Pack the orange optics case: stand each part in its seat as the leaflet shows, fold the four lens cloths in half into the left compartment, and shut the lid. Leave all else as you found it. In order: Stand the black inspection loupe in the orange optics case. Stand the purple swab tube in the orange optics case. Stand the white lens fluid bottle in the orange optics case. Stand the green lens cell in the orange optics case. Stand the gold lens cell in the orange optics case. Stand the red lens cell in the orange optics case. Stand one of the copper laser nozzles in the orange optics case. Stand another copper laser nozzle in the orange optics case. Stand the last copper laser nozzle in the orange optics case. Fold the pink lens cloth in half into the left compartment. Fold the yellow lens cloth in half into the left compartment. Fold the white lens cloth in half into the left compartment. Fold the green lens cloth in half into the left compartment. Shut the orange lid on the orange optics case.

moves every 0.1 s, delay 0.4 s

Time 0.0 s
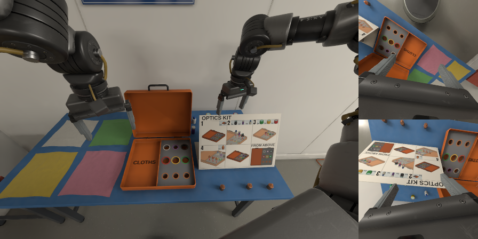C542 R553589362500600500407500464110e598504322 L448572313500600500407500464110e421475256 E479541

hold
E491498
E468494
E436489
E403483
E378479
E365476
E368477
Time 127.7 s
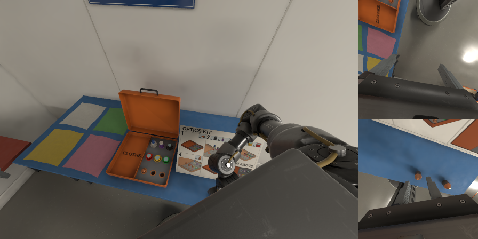C549 R544686283500600500595500532042e577601335 L388585258500600500493500400110e358498206 E474549

R500517500
R500512501
R500506500
hold
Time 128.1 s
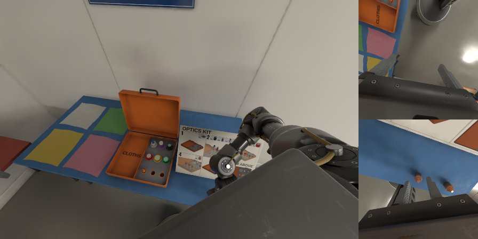C549 R544691282500600500595500532042e581603333 L388585258500600500493500400110e358498206 E474549

R500500500
hold
R500500500500500500494
hold
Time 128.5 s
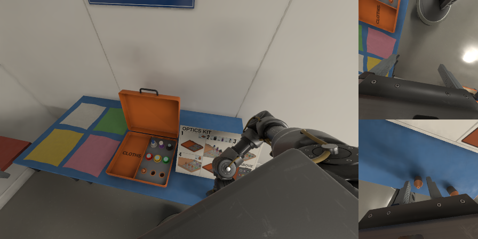C549 R544697282500600500595500532042e584605330 L388585258500600500493500400110e358498206 E474549

R500500500500500500494
R500500500500500500494
R500500500500500500494
R500500500500500500494
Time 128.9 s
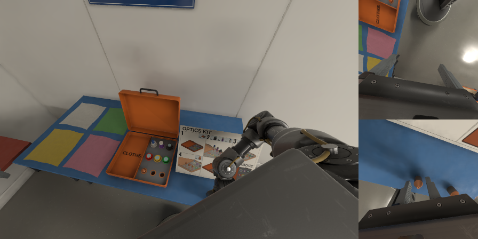C549 R544697282500600500595500532036e585605330 L388585258500600500493500400110e358498206 E474549

R500500500500500500494
R500500500500500500494
R500499500500500500494
hold
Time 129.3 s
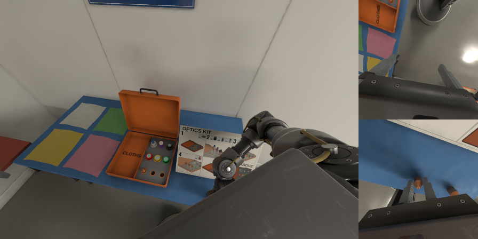C549 R544697282500600500595500532024e584605330 L388585258500600500493500400110e358498206 E474549

R500500500500500500494
hold
hold
hold
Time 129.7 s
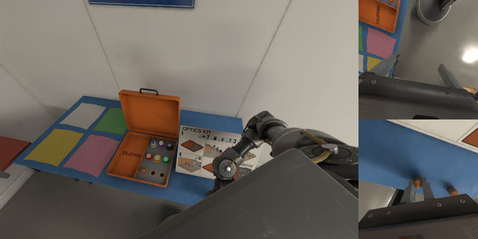C549 R544697282500600500595500532021e584605330 L388585258500600500493500400110e358498206 E474549

R499493500
R498485500
R497476501
R494469502e468489520
R485466507500500500500e449484525
R475470512e438481524
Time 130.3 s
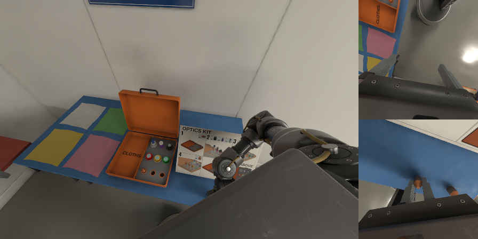C549 R544696282500600500595500532021e584605330 L388585258500600500493500400110e358498206 E474549

R464481516e439480519
R457492517e443477515
R453498518e452478510
R453499518
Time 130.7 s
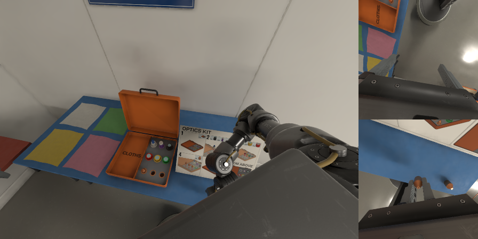C549 R540684284499600500595501532021e572600338 L387585258500600500493500400110e358498206 E474549

R455499517
R455499517
R455499517
R454499517
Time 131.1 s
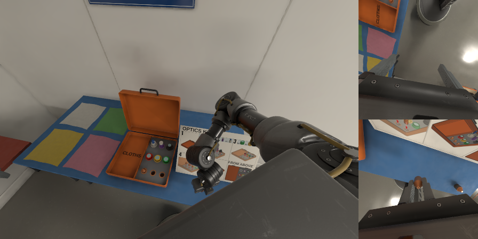C549 R523679291500600500595500532021e548591344 L388585258500600500493500400110e358498206 E474549

R455499517
R454499518
R455499518
R455499518e470491493
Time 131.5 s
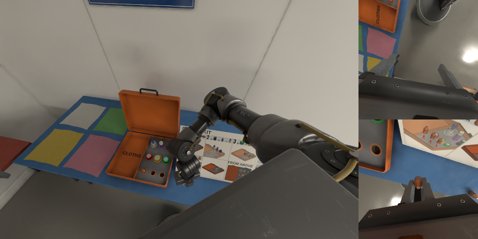C549 R504678298500600500595500532021e536587344 L388585258500600500493500400110e358498206 E474549

R454499518
R454500517
R460506515
R468513513
